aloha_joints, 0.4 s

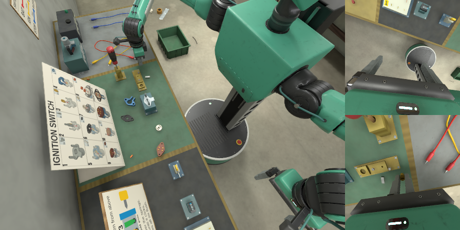R joints 97 78 -103 125 88 -84 59, 441 -379 53, 0 0 -100, -19 -98 0, 14. L joints 8 105 14 126 116 -98 39, 372 422 255, 0 0 -100, 0 -100 0, 110. Torso joints 580. Base. Camera 631 279 765, -24 -37 -90, -87 49 3
[0.148, 1.837, 0.238, 2.198, 2.018, -1.718, 0.673, 1.00, 1.700, 1.353, -1.796, 2.184, 1.531, -1.475, 1.025, 0.12, 0.580, 0.000, 0.000, 0.000]

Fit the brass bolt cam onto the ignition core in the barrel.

[0.151, 1.837, 0.239, 2.197, 2.019, -1.720, 0.673, 1.00, 1.733, 1.196, -1.776, 2.183, 1.584, -1.491, 0.290, 0.10, 0.579, 0.000, 0.000, 0.000]
